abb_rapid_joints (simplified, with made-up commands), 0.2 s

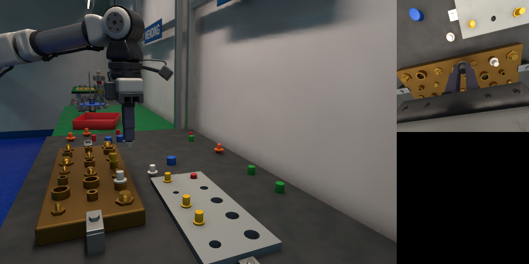R joints -63 98 78 101 80 99 143, 730 102 118, 1 -1 -100, -4 -100 1, 12. Torso joints 586. Base. Camera 623 -459 256, 43 87 -23, 90 -44 3
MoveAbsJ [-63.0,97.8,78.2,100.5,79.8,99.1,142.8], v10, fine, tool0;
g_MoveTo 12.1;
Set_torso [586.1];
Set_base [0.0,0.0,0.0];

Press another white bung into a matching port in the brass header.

MoveAbsJ [-70.7,96.9,77.0,106.7,79.1,99.7,144.2], v300, fine, tool0;
g_MoveTo 0.1;
